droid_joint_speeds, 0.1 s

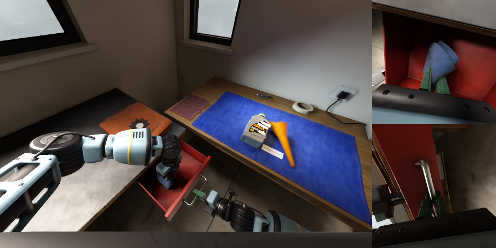R joints 33 42 -65 114 -3 -23 -57, 353 -48 711, 52 68 -51, -31 -41 -86, 12. L joints 94 20 -102 92 77 -82 128, 416 83 744, -16 12 -98, 78 -60 -19, 12. Torso joints 431. Base. Head 0 46. Camera 182 1 1342, 70 0 -72, 0 -100 0

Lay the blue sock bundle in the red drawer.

[0.00, 0.00, 0.00, 0.00, 0.00, 0.00, 0.00, 1.00, -0.10, -0.32, 0.04, -0.66, 0.02, 0.06, -0.32, 0.94, 0.000, 0.000, 0.000, 0.00, 0.00, 0.00]
